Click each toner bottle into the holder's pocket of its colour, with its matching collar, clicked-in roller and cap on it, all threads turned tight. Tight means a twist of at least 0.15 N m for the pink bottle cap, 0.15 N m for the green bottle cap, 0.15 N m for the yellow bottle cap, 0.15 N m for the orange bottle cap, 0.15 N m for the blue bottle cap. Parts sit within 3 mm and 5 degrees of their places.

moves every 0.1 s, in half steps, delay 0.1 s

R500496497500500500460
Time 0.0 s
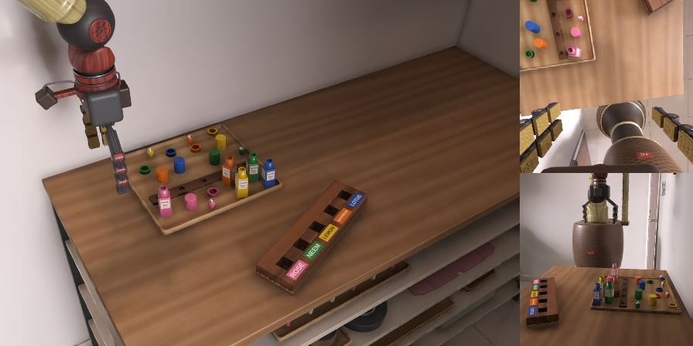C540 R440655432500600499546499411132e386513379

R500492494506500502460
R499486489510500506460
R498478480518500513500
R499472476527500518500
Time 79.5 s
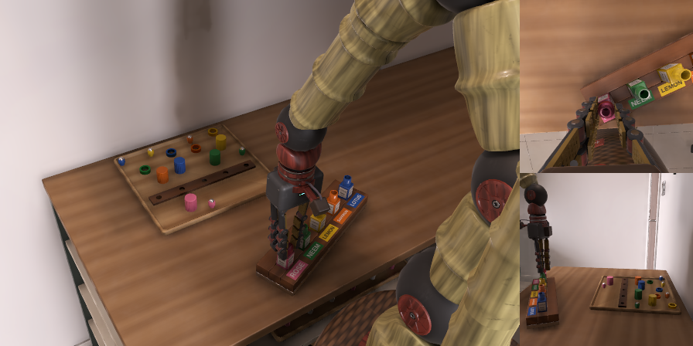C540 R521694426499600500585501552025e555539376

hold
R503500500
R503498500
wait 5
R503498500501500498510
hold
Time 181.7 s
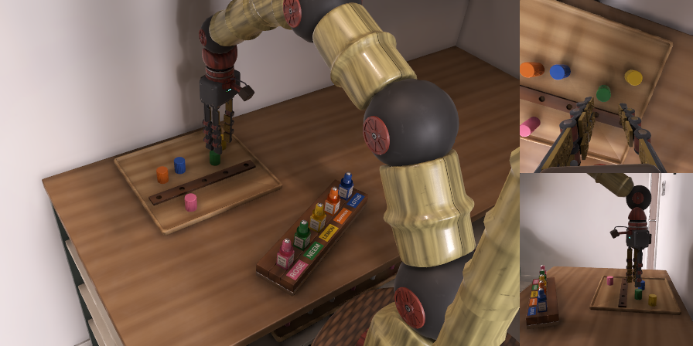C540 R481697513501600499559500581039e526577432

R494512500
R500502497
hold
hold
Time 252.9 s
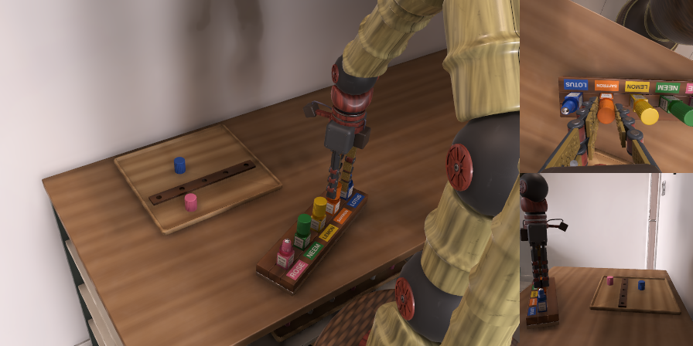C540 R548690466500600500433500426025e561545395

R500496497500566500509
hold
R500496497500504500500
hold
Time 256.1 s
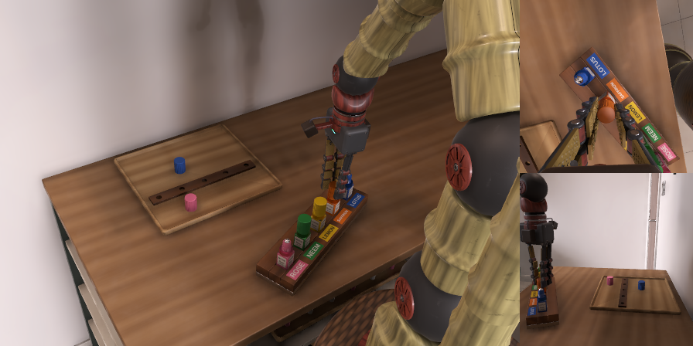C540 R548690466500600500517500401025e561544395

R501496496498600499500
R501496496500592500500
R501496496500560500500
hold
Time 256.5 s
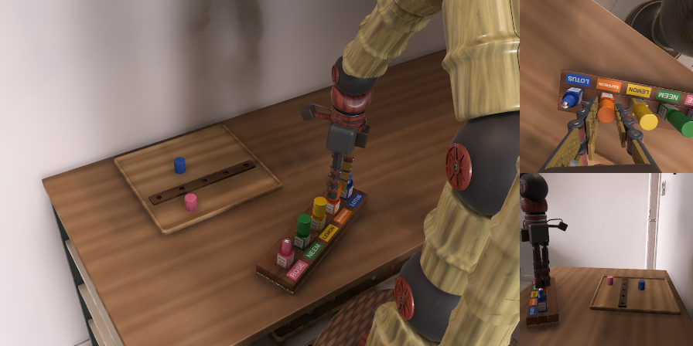C540 R548690466500600500457500410025e561544395

hold
hold
R500496497500500500500
hold
hold
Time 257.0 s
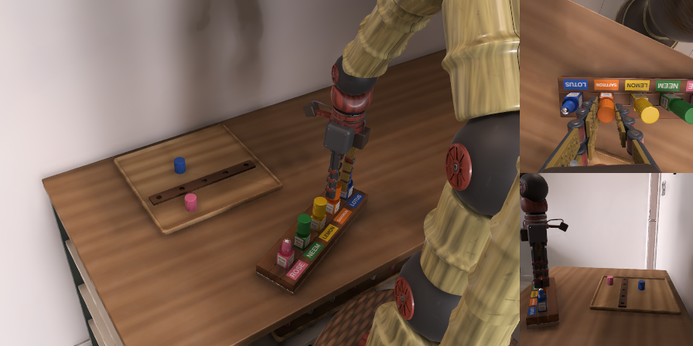C540 R548690466500600500449500414025e561545395

hold
R500496497500500500511
hold
hold
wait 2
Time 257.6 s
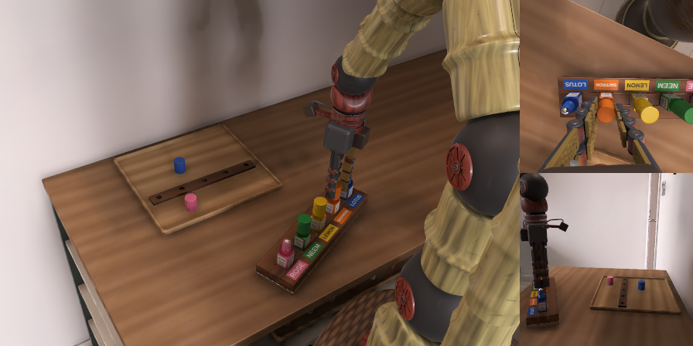C540 R548690466500600500449500414030e561545395

hold
hold
hold
R500466497500498500500
R496438499500488500503
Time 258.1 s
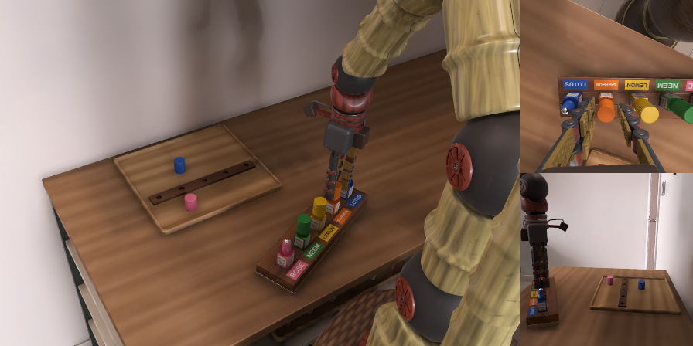C540 R548688466500600499449500414036e562544394

R470440511500456500500
R441464523500422500500
R411490537500404500500
R393504546500402500500
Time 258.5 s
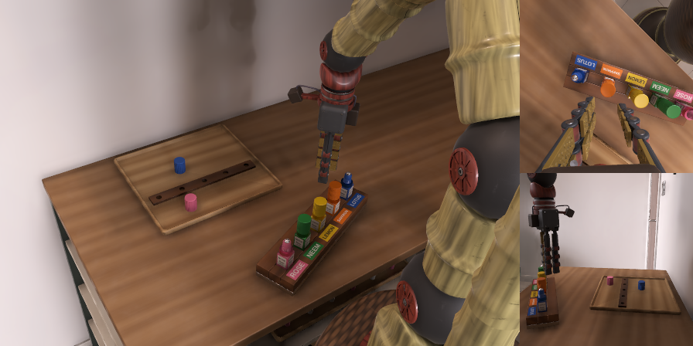C540 R539679469500600500486500401037e560542392

R386516548500402500500
R386520548502402501500
R388522546500402503500
R388522546500404503500
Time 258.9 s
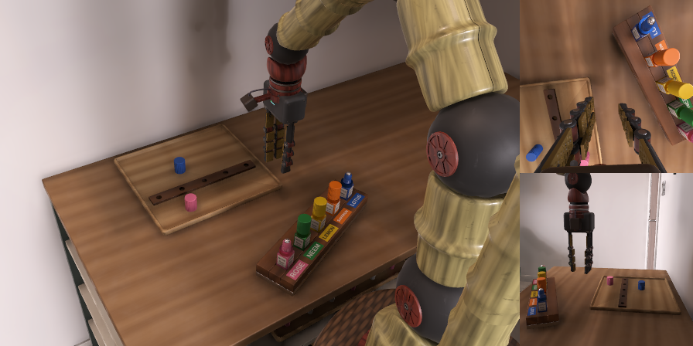C540 R512684482501600499564499423039e546550406

R388524546500404503500
R388524546502402504500
R386524548503402503500
R388524546502402501500
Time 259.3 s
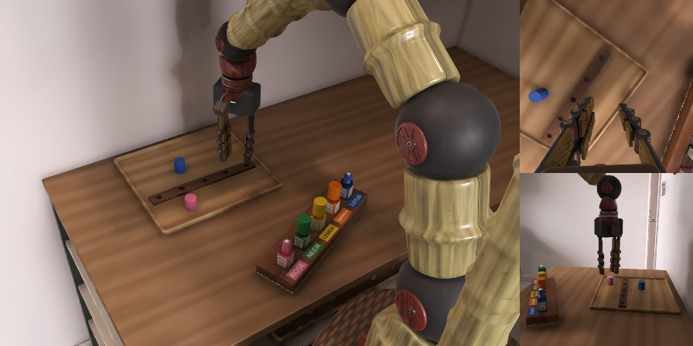C540 R490689491501600499597499476039e535558415

R388522546500402503500
R393524546502402504500
R407524539502404504500
R426522532503408503500
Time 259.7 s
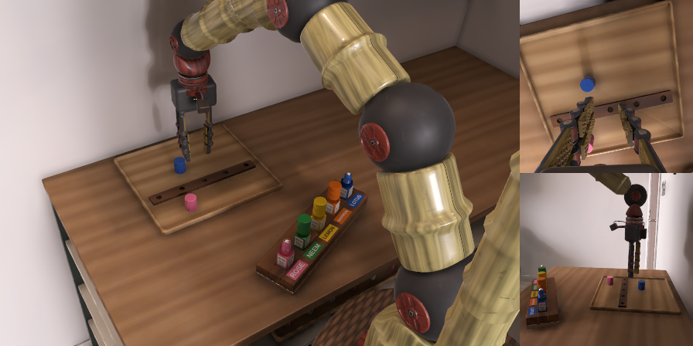C540 R465696502501600499584500554039e518576427

R453524518503428503500
R479524509502452501500
R494514500502476501500
hold
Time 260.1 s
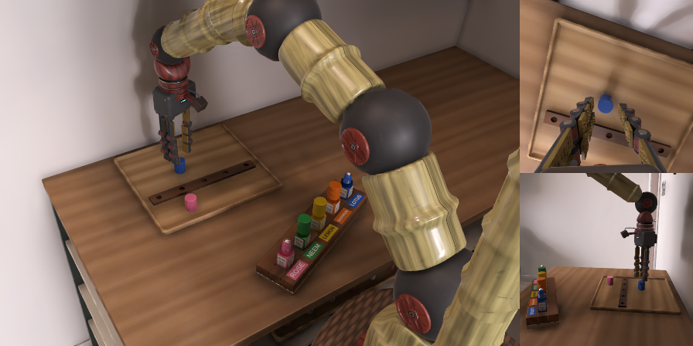C540 R458701505501600499557500582039e514582430

hold
hold
R503510497
R504522495
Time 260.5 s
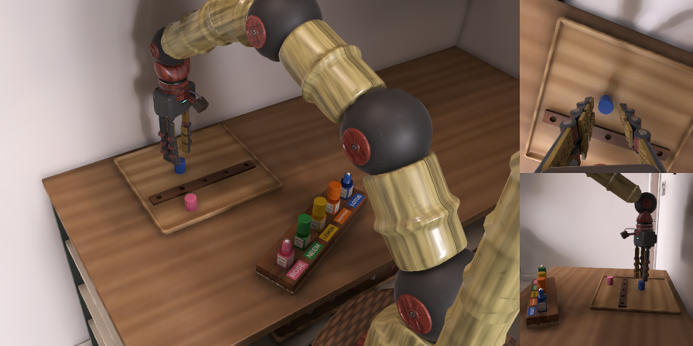C540 R458701505500600500557500582039e514582430

R504532495
R501530496
R500522497
R501508498
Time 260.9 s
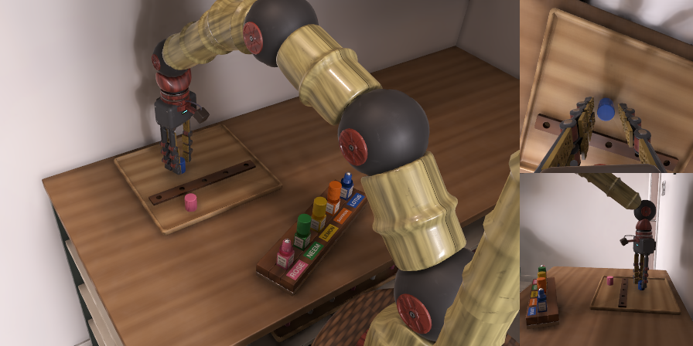C540 R458708504501600500557500582039e513585431

R501498498
hold
R500494497500500500481
hold
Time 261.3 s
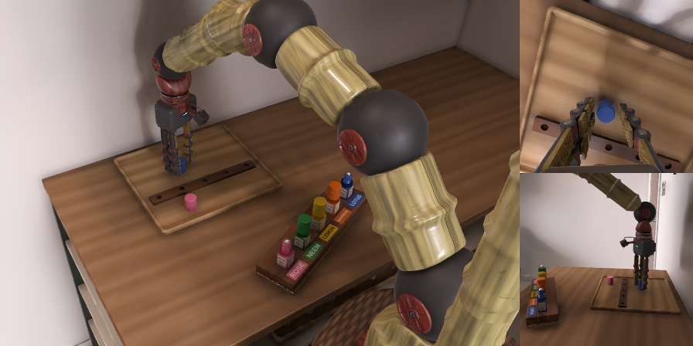C540 R458709505500600500557500582039e513586431

hold
hold
hold
hold
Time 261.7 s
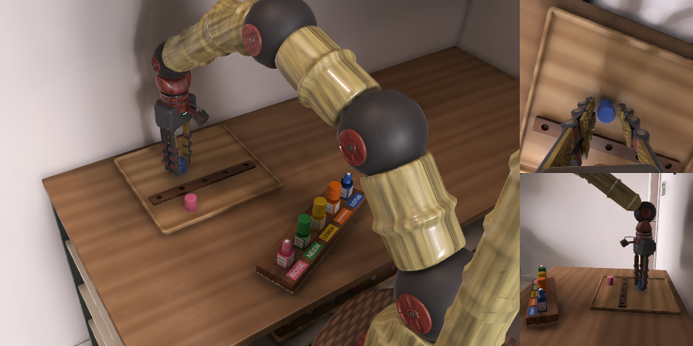C540 R458709505501600500557500582033e513586431

hold
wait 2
R501496498500500500493
R501496498500500500504
hold
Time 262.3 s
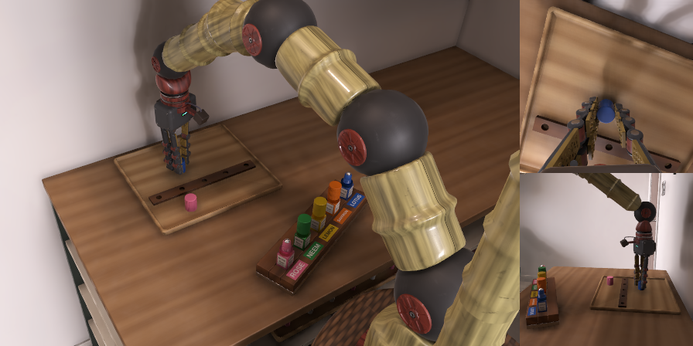C540 R458709505501600500557500582025e513586431

hold
hold
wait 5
R512470495502486501500
R526444491502470501500
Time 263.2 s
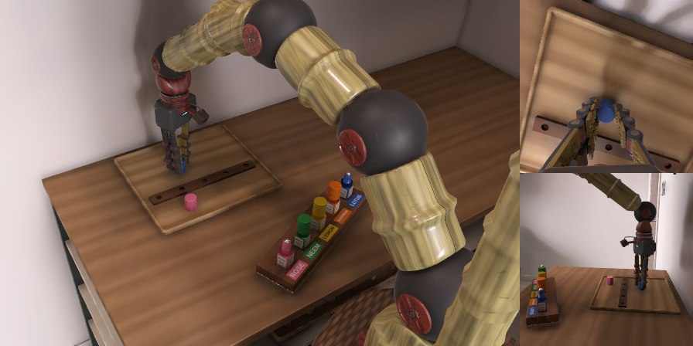C540 R459707504501600500553500585025e514585431

R560436482500456500500
R593454474498444499500
R613462472498438499500
R617462470498436499500
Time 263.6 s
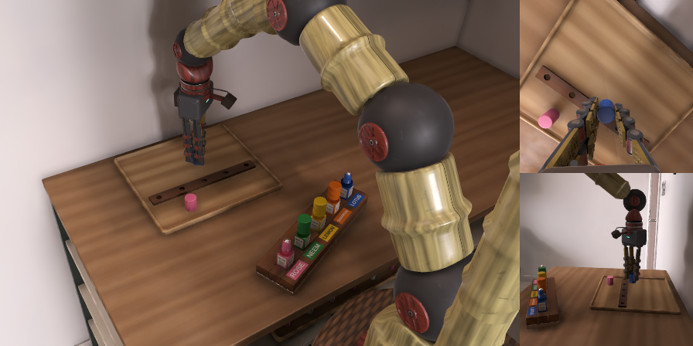C540 R476696500500600500517500599025e525570424

R619462467498436499500
R619462467500436497500
R618462469500436497500
R616462468500436497500
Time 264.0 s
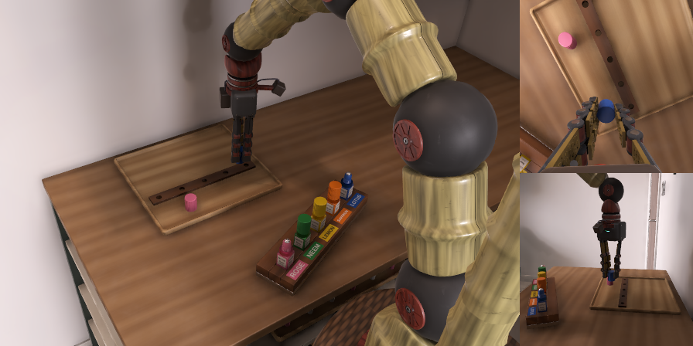C540 R501689493499600500470500595025e539558416

R618464469500438497500
R619462467500438497500
R619462467500436497500
R618462469500436497500
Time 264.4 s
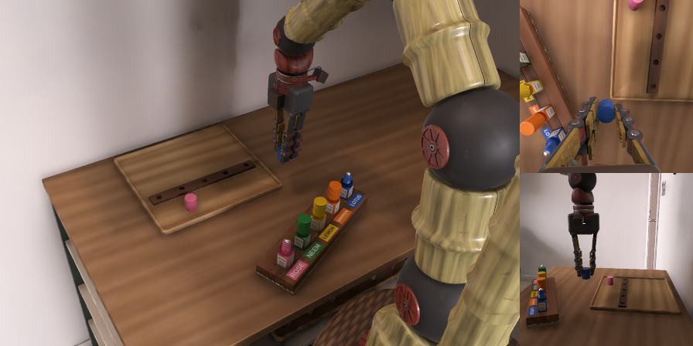C540 R524682488499600500434499575025e550551409

R618468469500436497500
R612474469498436499500
R599490473500436497500
R579504478500440497500
